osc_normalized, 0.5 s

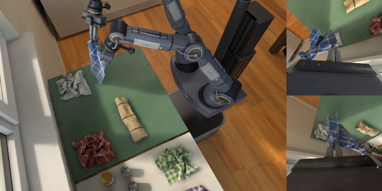R 569 -315 1098, 37 24 -90, -54 84 0, 8. L 574 -147 1096, 35 -26 -90, 59 81 0, 3. Base. Camera 651 490 1867, -19 -44 -88, -90 44 -3

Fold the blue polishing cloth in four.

[-0.010, -0.025, 0.004, -0.091, 0.150, -0.067, 0.91, -0.001, 0.025, 0.014, 0.098, 0.143, 0.057, 0.92, 0.000, 0.000, 0.000]
